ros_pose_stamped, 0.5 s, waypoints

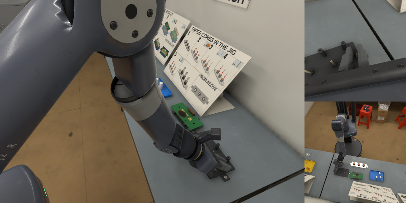R 638 -116 43, 67 -49 -56, -43 -87 24, 14. Base. Camera 288 -197 516, 46 62 -64, 82 -57 3
pose: {position: {x: 0.6376, y: -0.1158, z: 0.0429}, orientation: {x: 0.870, y: -0.148, z: 0.420, w: 0.212}}
gripper: {position: 0.0138}
base: {forward: 0.0000, left: 0.0000, turn_left: 0.000}

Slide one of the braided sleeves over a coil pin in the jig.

pose: {position: {x: 0.6364, y: -0.1162, z: 0.0412}, orientation: {x: 0.860, y: -0.202, z: 0.426, w: 0.193}}
base: {forward: 0.0001, left: 0.0001, turn_left: 0.000}
